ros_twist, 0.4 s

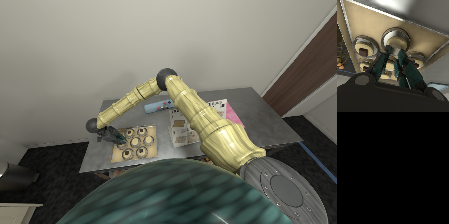R 576 168 872, -7 -34 -94, 98 -21 0, 21. Base. Head -20 50. Camera 123 -26 1627, 60 -22 -77, -34 -94 0

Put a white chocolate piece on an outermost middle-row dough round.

twist: {linear: {x: 0.000, y: 0.000, z: -0.015}, angular: {x: 0.00, y: 0.00, z: 0.00}}
gripper: {position: 0.018}
cmd_vel: {linear: {x: 0.000, y: 0.000}, angular: {z: 0.000}}
head: {pan: 0.00, tilt: 0.00}
